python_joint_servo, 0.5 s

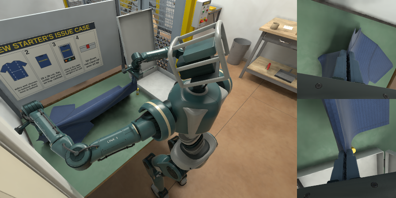R joints 101 8 -95 82 -91 83 -23, 507 35 209, 23 2 -97, 96 14 23, 3. L joints 58 85 -45 75 78 -87 86, 423 649 209, 22 16 -96, 96 12 24, 4. Torso joints 385. Base. Camera -257 502 907, 56 -44 -70, -61 -79 2
right.servo_j([1.764, 0.133, -1.663, 1.429, -1.596, 1.452, -0.409])
right.gripper.move(0.003)
left.servo_j([1.010, 1.482, -0.784, 1.306, 1.355, -1.526, 1.497])
left.gripper.move(0.004)
torso.move(0.385)
base.move(0.000, 0.000, 0.000)

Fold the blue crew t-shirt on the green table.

right.servo_j([1.802, 0.096, -1.648, 1.319, -1.617, 1.450, -0.479])
right.gripper.move(0.000)
left.servo_j([1.125, 1.366, -0.731, 1.194, 1.239, -1.588, 1.449])
left.gripper.move(0.000)
